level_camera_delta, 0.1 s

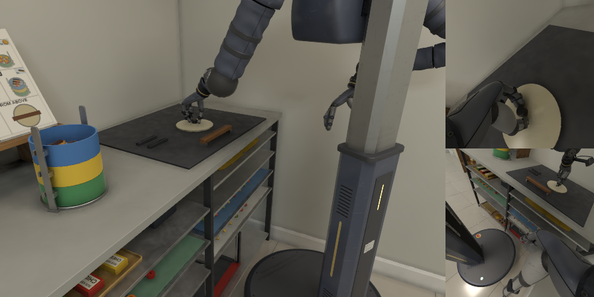R 458 374 1128, 15 92 -36, -97 21 12, 96, tips 15 -12 123, 21 106 124, 4 106 125, -13 107 122, -28 104 102. L -120 414 1308, 0 100 0, 86 0 -51, 28, tips 15 -25 125, 24 -68 126, 6 -67 125, -10 -40 66, -21 -39 60. Base. Camera 1253, 0 39 92, 100 0 0

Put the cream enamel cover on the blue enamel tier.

R499500500500500500500t500500500i500500500m500500500r500500500l500500500 L500504499499500500480t501495500i500507500m500504501r500500500l501500500 B500500500
